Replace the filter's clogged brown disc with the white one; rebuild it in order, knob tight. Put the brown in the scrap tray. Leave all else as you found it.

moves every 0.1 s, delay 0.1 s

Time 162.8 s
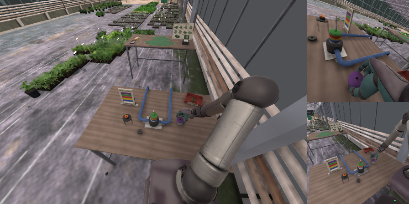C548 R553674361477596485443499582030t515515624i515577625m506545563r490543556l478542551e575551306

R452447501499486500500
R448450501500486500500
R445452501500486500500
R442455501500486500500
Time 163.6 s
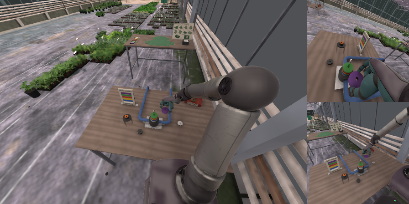C548 R520644363484596478421501561030t515515624i515577625m506545563r489543556l478542551e552537295

R448484501500489501500
R461496500500492501500
R476507500500494500500
R488511499
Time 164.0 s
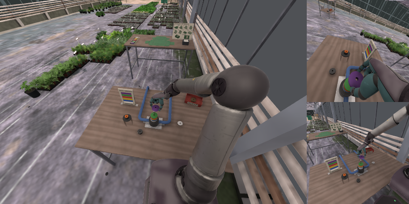C548 R504640363486596476414500551030t515515624i515577625m506545563r489543556l478542551e548537295

hold
hold
hold
R501500499
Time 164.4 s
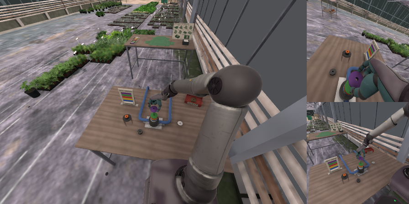C548 R502643363487596476413501549030t515515624i515577625m506545563r489543556l478542551e547538298

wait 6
R502499499
hold
hold
R501502499
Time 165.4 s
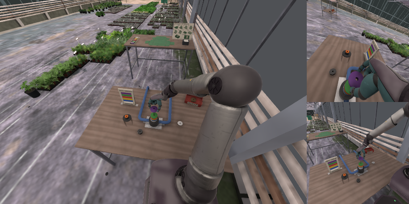C548 R502643363487596476413500549030t515515624i515577625m506545563r489543556l478542551e548538298

R501506499
R501510499
R501513499
R501520499
